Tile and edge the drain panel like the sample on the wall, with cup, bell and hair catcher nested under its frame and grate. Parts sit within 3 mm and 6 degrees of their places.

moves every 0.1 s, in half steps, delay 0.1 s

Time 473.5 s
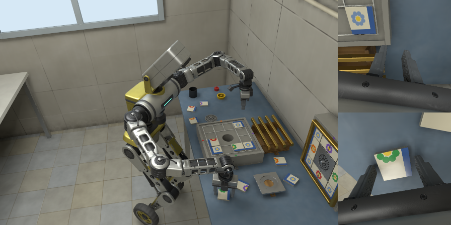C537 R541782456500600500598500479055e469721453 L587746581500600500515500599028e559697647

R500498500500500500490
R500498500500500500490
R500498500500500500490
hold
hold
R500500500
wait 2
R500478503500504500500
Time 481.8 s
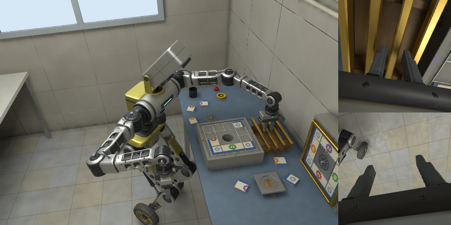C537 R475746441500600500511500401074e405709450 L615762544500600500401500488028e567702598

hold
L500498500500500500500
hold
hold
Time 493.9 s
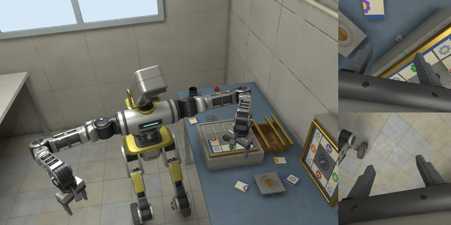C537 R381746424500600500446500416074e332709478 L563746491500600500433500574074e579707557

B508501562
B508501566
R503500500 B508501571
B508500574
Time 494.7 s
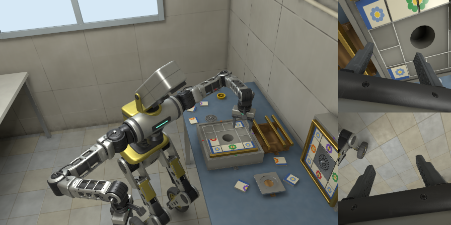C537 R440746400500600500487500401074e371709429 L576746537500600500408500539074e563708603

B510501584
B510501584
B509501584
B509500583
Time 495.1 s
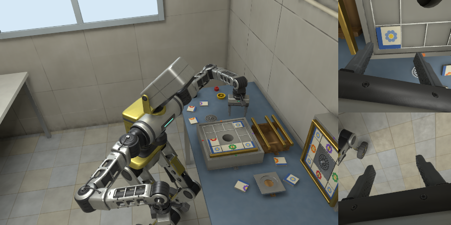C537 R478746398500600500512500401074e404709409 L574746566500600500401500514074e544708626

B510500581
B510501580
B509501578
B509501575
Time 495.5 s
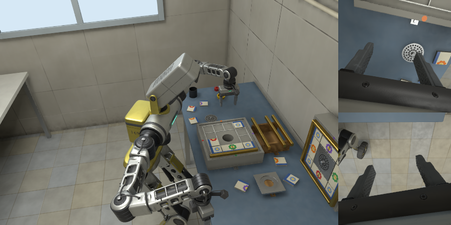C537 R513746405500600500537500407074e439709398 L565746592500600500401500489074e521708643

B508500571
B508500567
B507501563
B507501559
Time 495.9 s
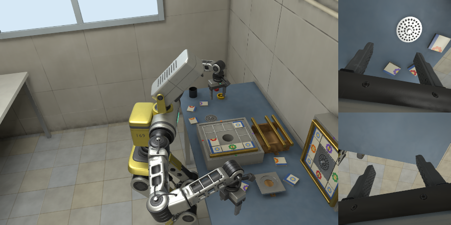C537 R541746419500600500556500417074e471709395 L552746612500600500405500468074e498708653

B507500554
R499500498 L500500497 B506500549
B505500543
L500500500 B504500537
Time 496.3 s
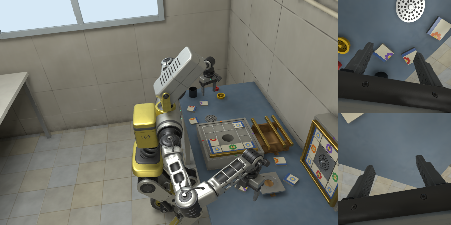C537 R560746433500600500568500427074e496709399 L540746625500600500412500453074e479708657

B504500531
R499500498 B503500525
B502500518
R499500498 L502500499 B501500511
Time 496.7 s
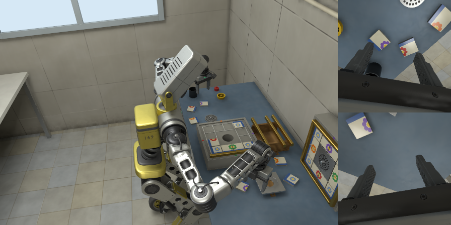C537 R570746442500600500575500434074e512709403 L532746632500600500416500445074e467708658

hold
hold
hold
hold
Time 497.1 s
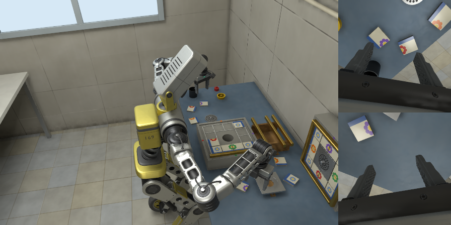C537 R571746442500600500575500434074e513709403 L532746632500600500417500445074e466707658

hold
R496502511500488500500
R494506524500476500500
R495512528500470500500
R495516525500466500500
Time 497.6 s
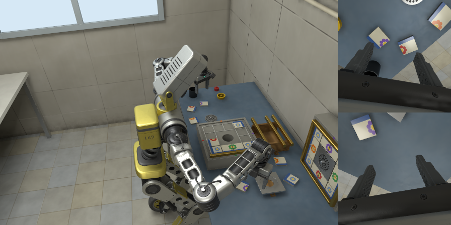C537 R570746445500600500581500441074e513709403 L532746632500600500417500445074e466707658

R494516524500464500500
R493518525500464500500
R495518525500464500500
R495518525500464500500
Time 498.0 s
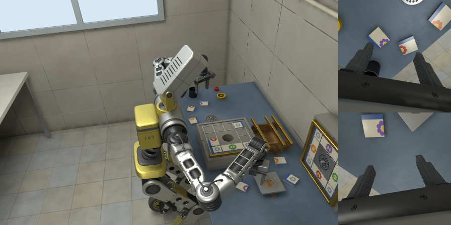C537 R569750450500600500593500464074e515709404 L532746632500600500417500445074e466707658

R496520522500464500500
R494522521500464500500
R494522521500464500500
R494522521500464500500
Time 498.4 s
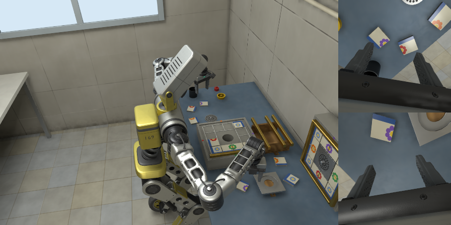C537 R568754456500600500600500491074e517710405 L532746632500600500417500445074e466707658

R496522520500464500500
R496522520500464500500
R496522520501464502500
R496524520500464500500
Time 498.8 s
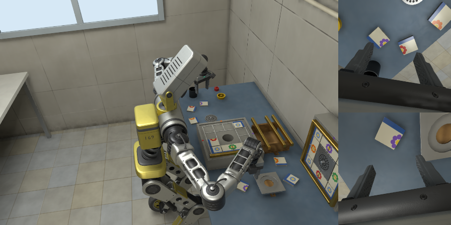C537 R567760461500600500597500522074e520712406 L532746632500600500417500445074e466707658

R496524517500464500500
R496526517500464500500
R498526515502464499500
R496526514500464500500
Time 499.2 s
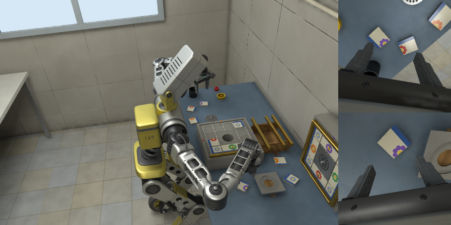C537 R566765464500600500589500545074e522713407 L532746632500600500417500445074e466707658

R498526513500466500500e508500503
R499528511500464500500
R498528510500464500500
R498530507500466500500
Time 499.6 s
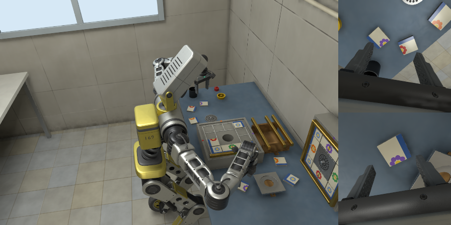C537 R565771467500600500571500570074e524715408 L532746632500600500417500445074e466708658

R498530504500474500500
R498526501500482500500
R498516501
hold
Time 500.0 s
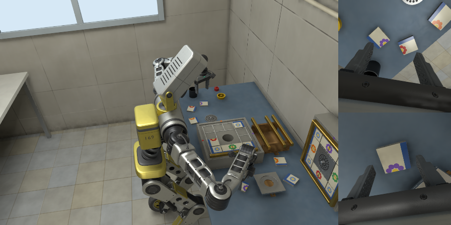C537 R565777468500600500558500581074e525716408 L532746632500600500417500445074e466708658

hold
hold
R498514501
R498528504500498500500
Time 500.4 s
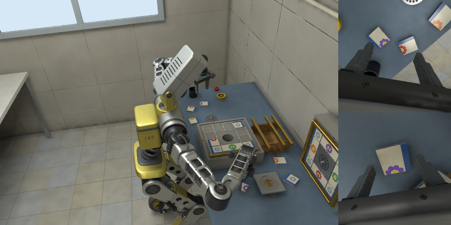C537 R565778468500600500558500582074e525716409 L532746632500600500417500445074e466708658

R498524504
R500510500500500500460
R499500498500500500460
R500498500500500500460
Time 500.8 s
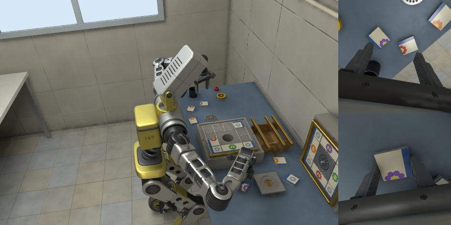C537 R565782469500600500557500582055e525717409 L532746632500600500417500445074e466708658

R500498500500500500490
R500498500500500500490
R500500500500500500490
hold
R500500500
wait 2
R500478500500502500500
R501454504500506500500
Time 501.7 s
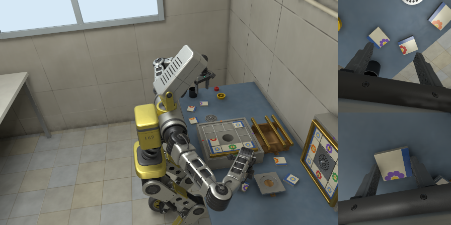C537 R565780469500600500557500582055e525717409 L532746632500600500417500445074e466708658

R503428516500514500500
R504410529500522500500
R510410547500526500500
R513422566500528500500
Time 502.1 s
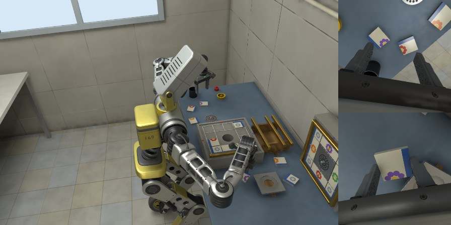C537 R565765473500600500567500574055e528715410 L532746632500600500417500445074e466708658

R516438582500528500500e575480562
R518454593500528500500e576478569
R519468600500528500500
R520478602500530500500
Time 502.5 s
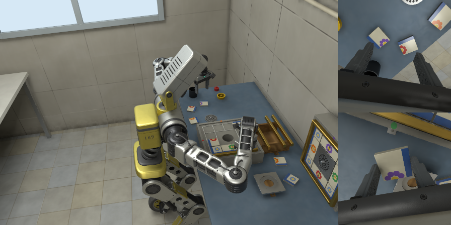C537 R570752494500600499583500556055e547710427 L532746632500600500417500445074e466708658

R520488605502530499500
R520498605502528499500
R520504605502528499500
R520508605502528499500
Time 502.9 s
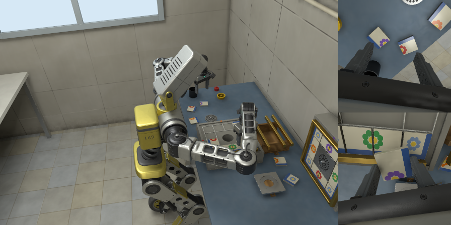C537 R574750514500600499592500539055e557709443 L532746632500600500417500445074e466707658

R520512605502528499500
R519518600502528499500
R518522590500526500500e511502589
R515522578500520500500e504500574
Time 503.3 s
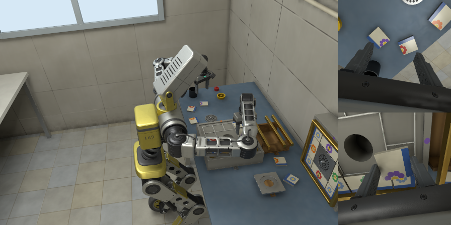C537 R579754539500600499599500517055e563710469 L532746632500600500417500445074e466707658

R511520555502512499500
R508516533
R505510514
hold
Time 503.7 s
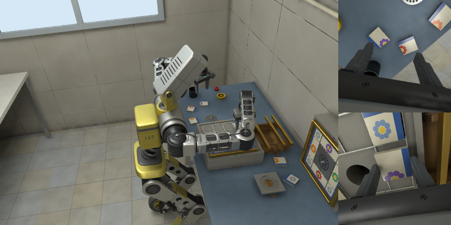C537 R580757547500600500599500511055e563710477 L532746632500600500417500445074e466707658

hold
hold
hold
R498510501
R497520503
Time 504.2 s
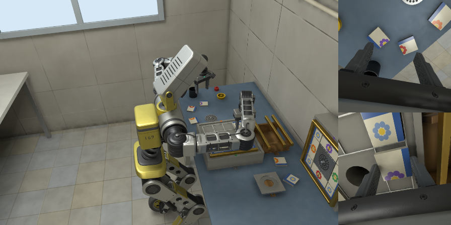C537 R580758547500600500599500512055e563711478 L532746632500600500417500445074e466707658

R498522501
R500518500
R500514500
R500510500
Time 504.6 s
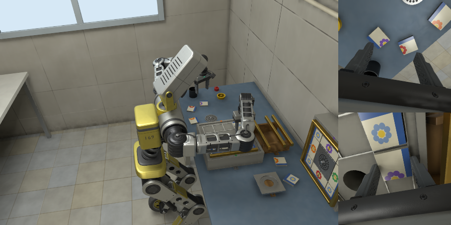C537 R580762548500600500599500512055e563713478 L532746632500600500417500445074e466707658

hold
hold
R500500500500500500510
R500500500500500500507
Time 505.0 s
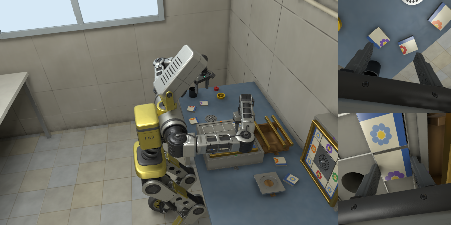C537 R580763548500600500599500512055e563714478 L532746632500600500417500445074e466707658

hold
hold
R500498500
R503486495500496500500
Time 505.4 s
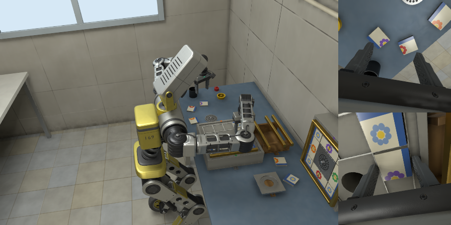C537 R580763548500600500599500512062e563714478 L532746632500600500417500445074e466707658

R511472488500492500500
R521474476499480498500
R531482465497468500504
R537488460497464500500
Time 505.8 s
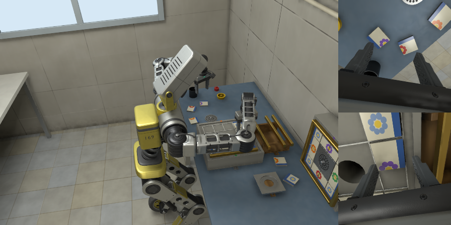C537 R584758543501600499597500526063e563711474 L532746632500600500417500445074e466707658

R537490460497462500500
R537492460499462498500
R538494461499462498500
R539496460497462497500
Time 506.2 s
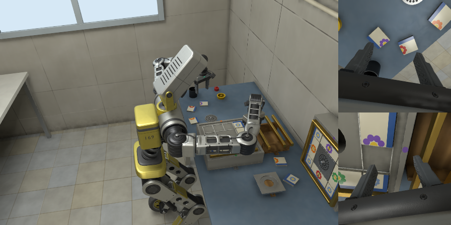C537 R591756535502600498587500549066e563710470 L532746632500600500417500445074e466707658

R537496460497462497500e497488476
R537498460497462497500
R537498460499462498500
R538500459499462498500
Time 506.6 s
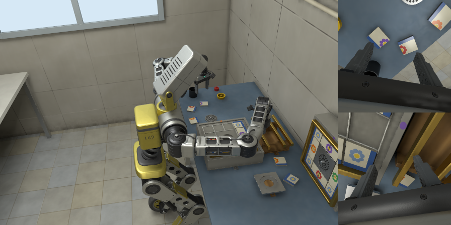C537 R600756525504600497567499575066e563708464 L532746632500600500417500444074e466707658

R537502460497462497500
R538504461497464497500
R538504461499462498500
R538506461500462497500
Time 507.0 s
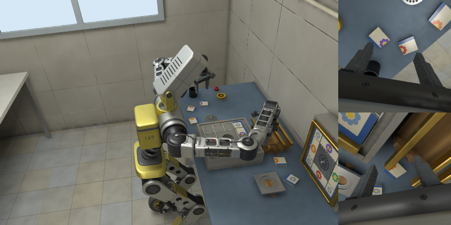C537 R609756516506600497543500590066e562709460 L532746632500600500417500445074e466707658

R538508461499462496500
R535514461499462496500
R535520464500464497500
R530532468499468498500
